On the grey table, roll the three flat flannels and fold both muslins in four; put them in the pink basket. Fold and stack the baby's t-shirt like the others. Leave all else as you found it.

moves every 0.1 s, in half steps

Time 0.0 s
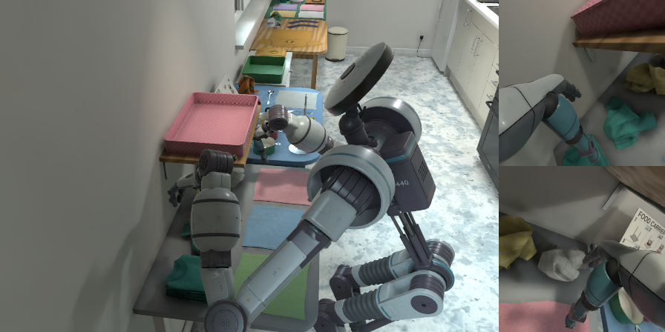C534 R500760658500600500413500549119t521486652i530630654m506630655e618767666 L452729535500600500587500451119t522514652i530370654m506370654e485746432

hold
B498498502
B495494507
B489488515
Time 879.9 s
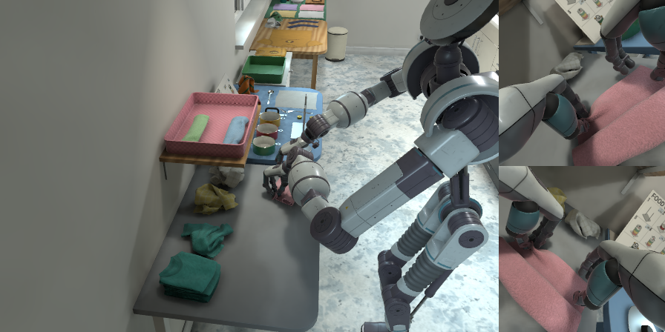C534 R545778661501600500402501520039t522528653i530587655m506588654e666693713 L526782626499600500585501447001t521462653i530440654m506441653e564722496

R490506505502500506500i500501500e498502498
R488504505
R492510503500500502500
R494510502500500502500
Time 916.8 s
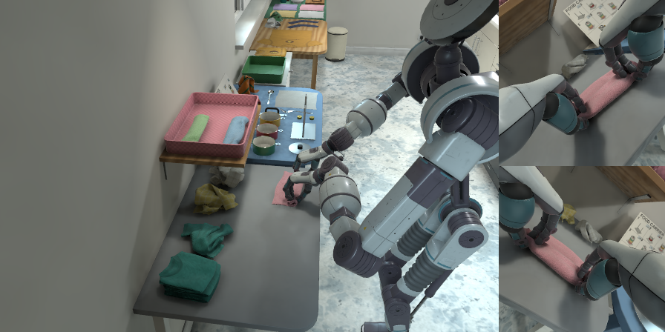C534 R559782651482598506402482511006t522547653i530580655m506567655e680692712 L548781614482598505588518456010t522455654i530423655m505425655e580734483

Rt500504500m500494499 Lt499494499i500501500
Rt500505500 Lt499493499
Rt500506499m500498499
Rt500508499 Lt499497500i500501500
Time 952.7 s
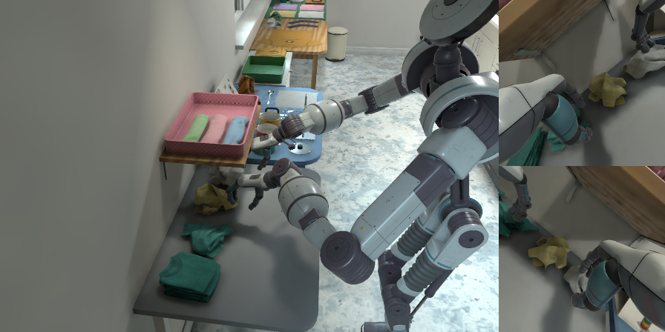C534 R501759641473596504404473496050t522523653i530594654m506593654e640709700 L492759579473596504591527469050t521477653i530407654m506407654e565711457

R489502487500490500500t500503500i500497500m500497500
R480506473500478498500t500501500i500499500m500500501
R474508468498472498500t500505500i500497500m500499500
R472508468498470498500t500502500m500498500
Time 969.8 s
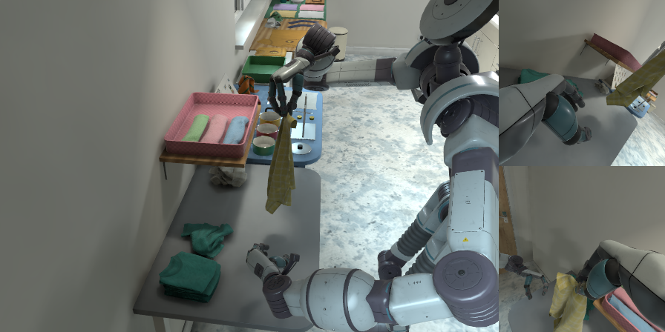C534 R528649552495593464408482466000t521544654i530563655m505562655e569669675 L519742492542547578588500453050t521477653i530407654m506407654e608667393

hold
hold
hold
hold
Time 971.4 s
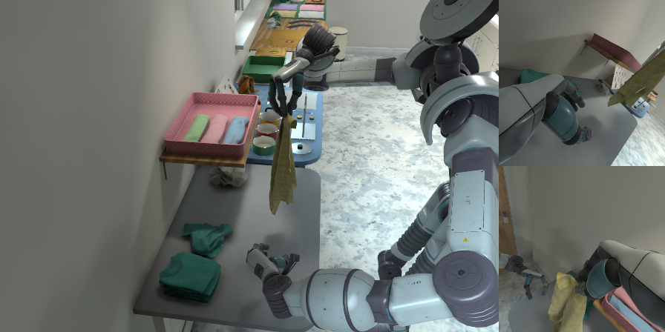C534 R528649552495593464408482466000t521544654i530563655m505562655e569669675 L519742492542547578588500453050t521477653i530407654m506407654e608667393

hold
hold
hold
hold
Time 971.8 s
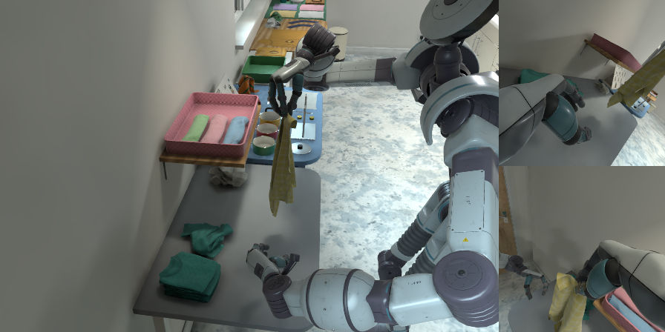C534 R528649552495593464408482466000t521544654i530563655m505562655e569669675 L519742492542547578588500453050t521477653i530407654m506407654e608667393

hold
hold
hold
hold
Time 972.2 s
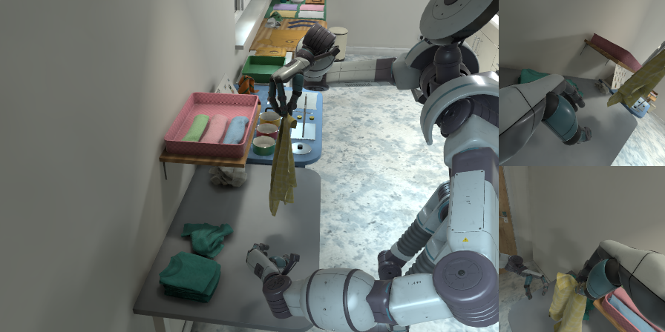C534 R528649552495593464408482466000t521544654i530563655m505562655e569669675 L519742492542547578588500453050t521477653i530407654m506407654e608667393

hold
hold
hold
hold
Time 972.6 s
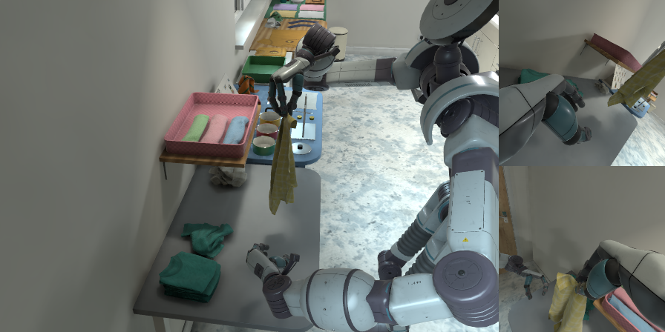C534 R528649552495593464408482466000t521544654i530563655m505562655e569669675 L519742492542547578588500453050t521477653i530407654m506407654e608667393

hold
hold
hold
hold
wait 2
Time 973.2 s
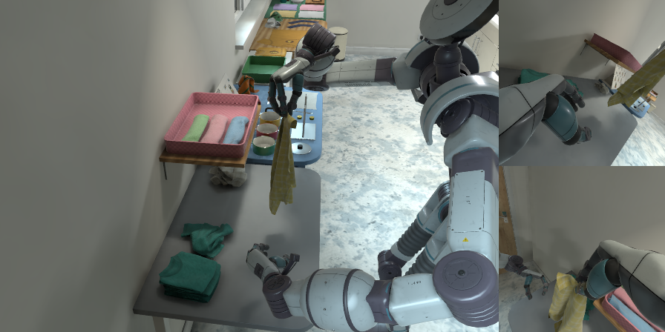C534 R528649552495593464408482466000t521544654i530563655m505562655e569669675 L519742492542547578588500453050t521477653i530407654m506407654e608667393

hold
hold
hold
hold
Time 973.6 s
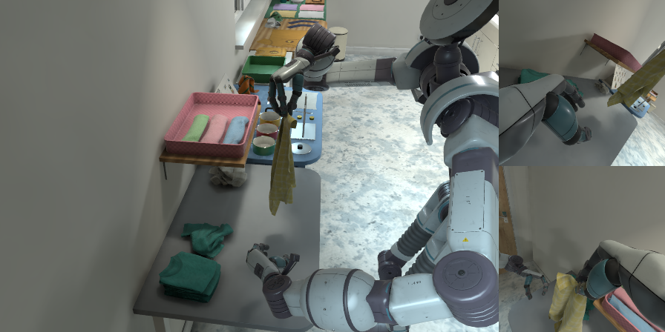C534 R528649552495593464408482466000t521544654i530563655m505562655e569669675 L519742492542547578588500453050t521477653i530407654m506407654e608667393

hold
hold
hold
hold
hold
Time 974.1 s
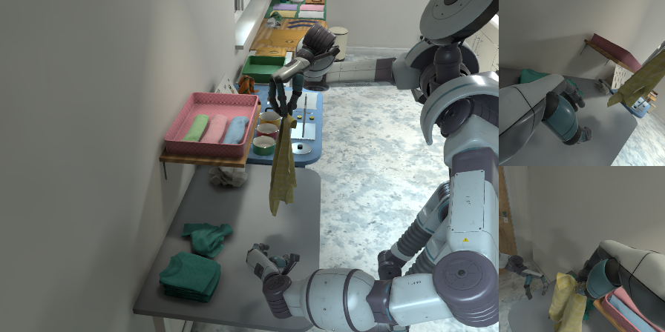C534 R528649552495593464408482466000t521544654i530563655m505562655e569669675 L519742492542547578588500453050t521477653i530407654m506407654e608667393

hold
hold
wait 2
R496504494500502500500 L504500494502486502500e527498490
R491508487500504500500 L507500489504472502500e547494483
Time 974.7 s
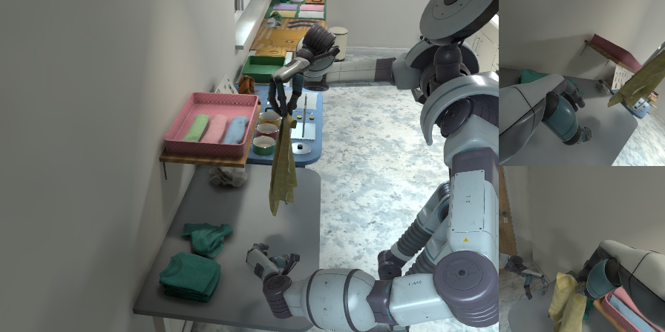C534 R527649552495593464408482467000t521544654i530563655m505562655e569670675 L518742492539547579589500455050t521477653i530407654m506407654e610667393

R491508485500504500500 L511502487504470500500e551494482
R493504486500504500500 L507500491504476500500e543504489
R491504491500504500500 L504500494504482500500e544514493
R489506493500504500500 L504502496504482500500e544524497
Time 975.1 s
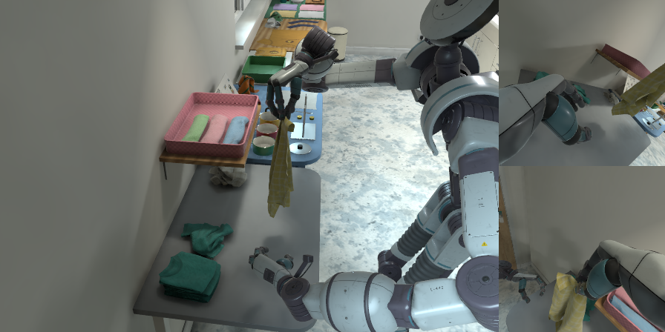C534 R526650549494593464407482469000t521544654i530563655m505562655e568670673 L519742490525545586596501472050t521477653i530407654m506407654e619668390

R491506493500504500500 L504500494504480500500e548522497
R493506490500504500500 L507502491504478502500e552522496
R493506488 L507502491504478502500e552526498
R491506487500504502500 L507502491504476500500e560532502
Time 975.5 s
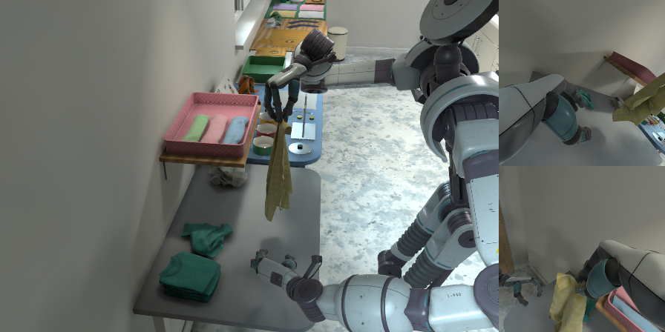C534 R524652547493593464406482471000t521544654i530563655m505562655e566671671 L520743489512543590599502486050t521477653i530407654m506407654e629672390

R489506485500506502500 L507498491506472500500e571538505
R487506485500506500500 L509502491506466502500e579546511
R487512485502506500500 L511506489506464500500e585554516
R487508483500506500500 L509500489506464500500e586558522
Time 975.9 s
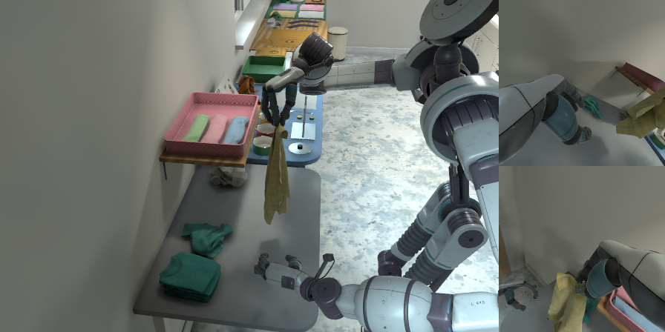C534 R521654544492593464405482475000t521544654i530563655m505562655e564671667 L521743487492540591600502508050t521477653i530407654m506407654e644680391

R487508481500506500500 L509500489506464502500
R487510483500506500500 L511502491506464502500
R485508483500506502500 L510500493506464502500
R485510483500506502500e493496484 L508500495506464502500
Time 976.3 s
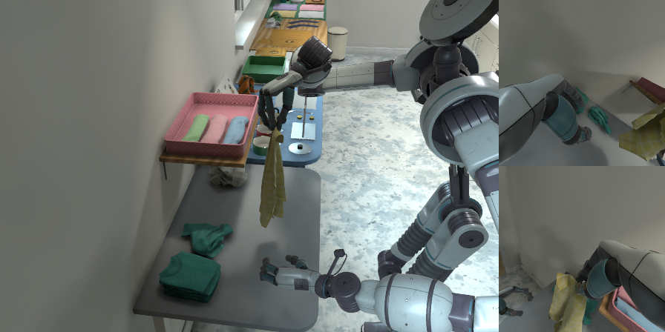C534 R518655541490593465404481479000t521544654i530563655m505562655e562671663 L521742484469536588594502533050t521477653i530407654m506407654e660691397

R483512483500508500500 L506502498506464502500e555548536
R481508485500508500500 L502498506506468502500t500499500
R475514488500508500500 L497496514506474504500t500496500i500502500m500501500e522542531
R471514488500510500500 L491494521508478505500t500498500i500501500e514550535
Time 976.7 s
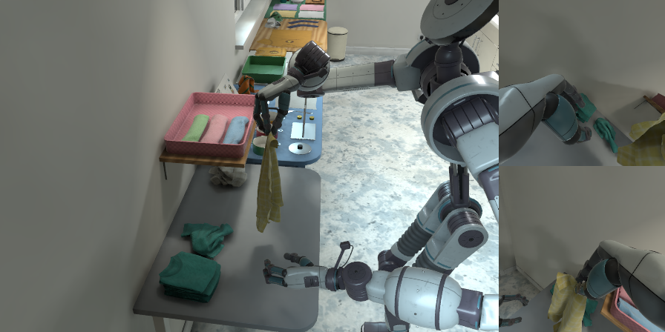C534 R514657538488593465403482484000t521544654i530563655m505562655e561671660 L521742484449532580585501553048t521476653i530407654m506407654e669700403

R469514488500510500500 L488490525509480507500t500498500i500501500e511554539
R469512488500510502500 L486488527506482506500t500495500i500503500m500502500e509558545
R469514488500510502500 L486490529506482506500t500499500i500501500m500500501e507562550
R469516488500510500500 L488492529506480506500t500501500m500501500e508562554
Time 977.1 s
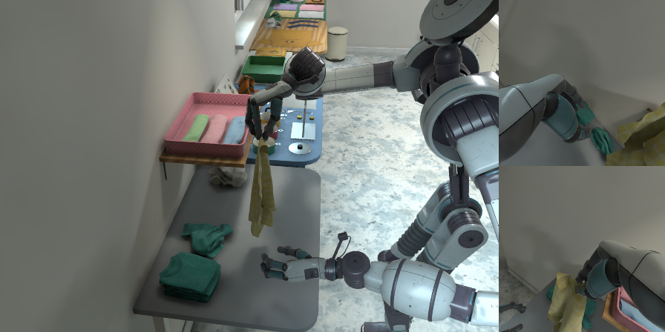C534 R508660535485593466402481491000t521544654i530563655m505562655e559672656 L518739489438525574577501564042t522472653i530410654m506408655e670711412

R469514488500510500500 L488492527507480508500
R467512488500510502500 L486488529507480508500
R469516490500510502500 L488492529508480505500t500501500
R477512492500508500500 L490492523506486504500
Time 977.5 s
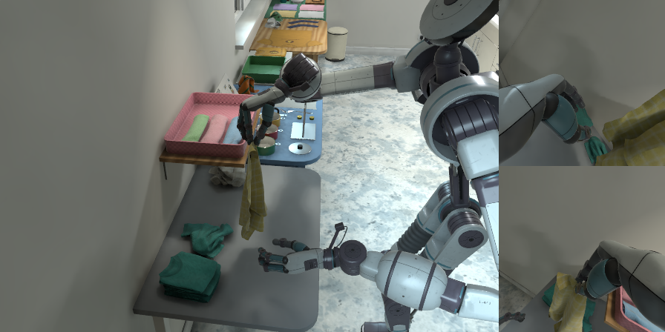C534 R501663533483593467402481498000t521544654i530563655m505562655e557673652 L515737495427519565567501574045t521474653i530409654m506409654e672724425

hold
L498498502500498502500
R500500500
hold
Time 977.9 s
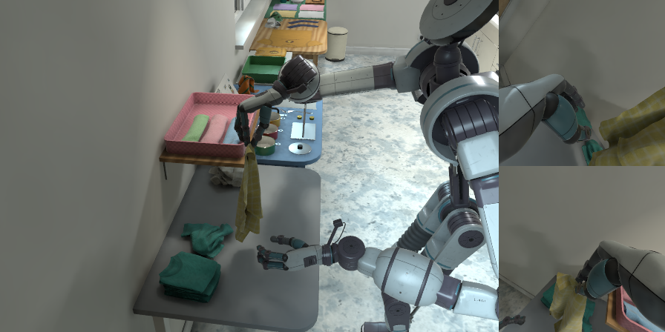C534 R500664532483593468402482499000t521544654i530563655m505562655e557673651 L514737496424517563564501577045t521475653i530409654m506409654e672727429

hold
hold
hold
R500500502
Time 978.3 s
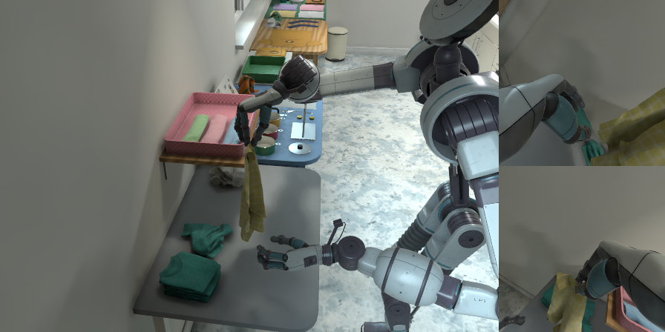C534 R500664532483593468402482499000t521544654i530563655m505562655e557673651 L514737496424517563564501577045t521475653i530409654m506409654e672727429

hold
hold
hold
hold
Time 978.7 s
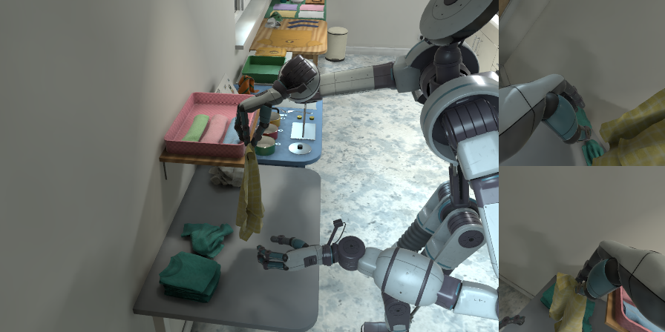C534 R500664533483593468402482499000t521544654i530563655m505562655e557673651 L514736496425517563564501577045t521475653i530409654m506409654e672727429

hold
hold
hold
hold
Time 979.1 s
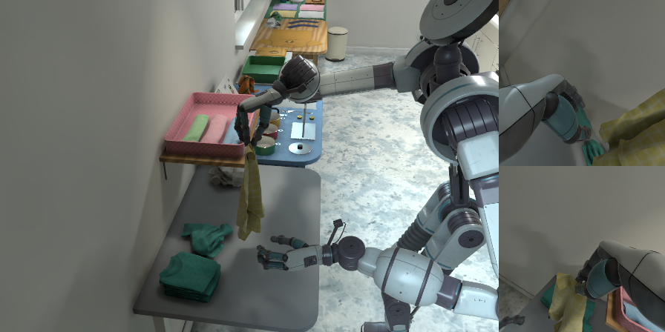C534 R500664533483593468402482499000t521544654i530563655m505562655e557673651 L514736496425517563564501577045t521475653i530409654m506409654e672727429

hold
hold
hold
hold
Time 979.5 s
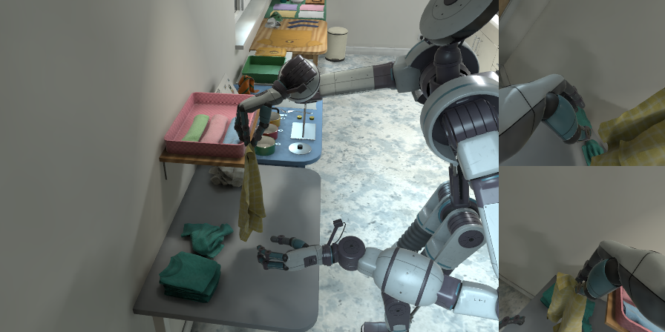C534 R500664533483593468402482499000t521544654i530563655m505562655e557673651 L514737496425517563564501577045t521475653i530409654m506409654e672727429

hold
hold
hold
hold
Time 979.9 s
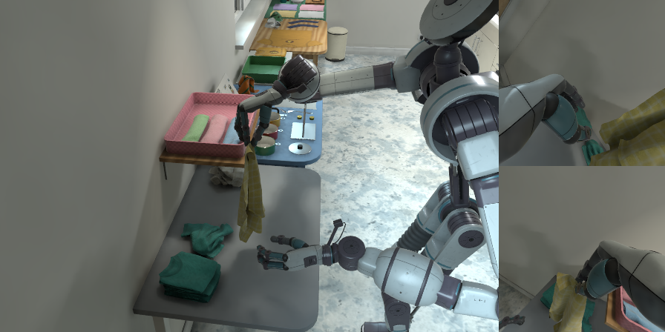C534 R500664533483593468402482499000t521544654i530563655m505562655e557673651 L514736496425517563564501577045t521475653i530409654m506409654e672727429

hold
hold
hold
hold
